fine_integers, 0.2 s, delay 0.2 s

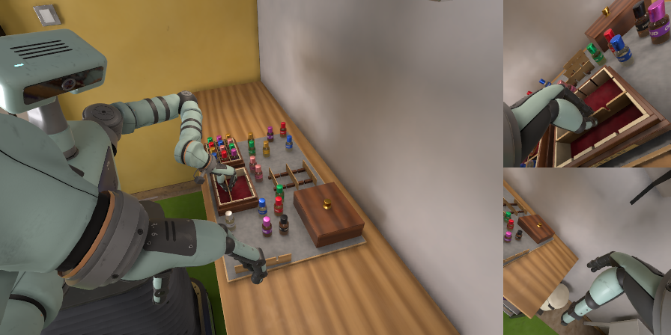R 336 -408 419, 0 0 -100, 100 0 0, 81, tips 13 -10 103, 18 89 104, 3 90 105. L 420 110 49, 0 -4 -100, -99 -14 0, 0, tips 12 -32 104, 17 -42 105, 3 -44 105. Base. Camera 361 -557 685, 16 75 -64, 96 -27 -7
33566,-40803,41912,-22198,-22214,-18,8060,1260,-1033,10330,1784,8898,10428,338,8962,10528,41950,11032,4877,23502,-20439,371,0,1188,-3169,10444,1726,-4155,10518,322,-4443,10531,0,0,0

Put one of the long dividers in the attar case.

33609,-40788,41895,-22197,-22213,-8,8060,1258,-1031,10331,1785,8896,10429,337,8960,10529,42007,11081,4740,23508,-20435,359,252,1173,-3022,10452,1708,-4307,10570,315,-4594,10533,5,-18,-3
